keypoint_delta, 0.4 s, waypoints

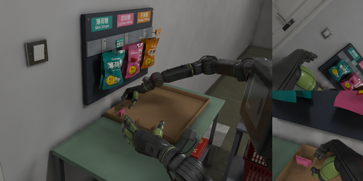R -12 632 1183, -32 87 -37, -84 -8 54, 28, tips 15 26 124, 24 69 126, 7 68 125, -10 40 66, -21 39 59. L 52 409 659, -6 -2 100, 99 10 6, 96, tips 15 12 123, 21 -106 124, 4 -106 125, -13 -107 122, -28 -104 102. Base. Camera 699, 3 41 91, 100 -6 0

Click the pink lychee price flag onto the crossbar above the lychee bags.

R477520465505499495497499498t500500500l500500500 L500500500 B500500500
